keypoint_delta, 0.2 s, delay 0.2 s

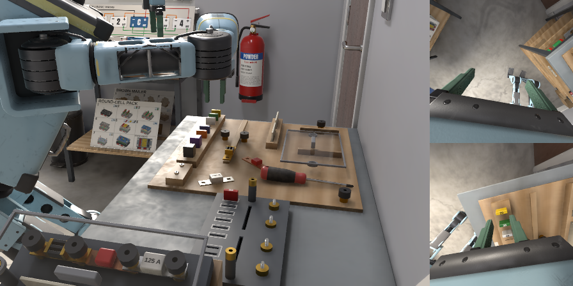R 0 368 1218, 0 100 0, 97 0 -23, 36. L -209 209 1530, 0 100 0, 32 0 -95, 110. Base. Camera 1255, 0 39 92, 100 0 0

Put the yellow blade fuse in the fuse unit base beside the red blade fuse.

R502501506501499501501499501 L500500500
